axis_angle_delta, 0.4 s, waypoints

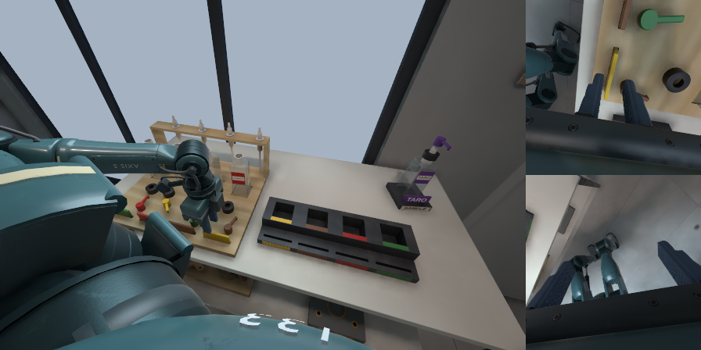R 339 -351 1151, 0 0 -100, -34 -94 0, 110. L 259 369 888, 0 0 -100, 92 40 0, 26. Base. Head 39 40. Camera 95 54 1333, 59 48 -65, 64 -77 0

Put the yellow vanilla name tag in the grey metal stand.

right position: 0.0 0.0 0.0
left position: -0.2 -0.1 -4.5; rotation: -0.53 0.84 -0.08 0.5
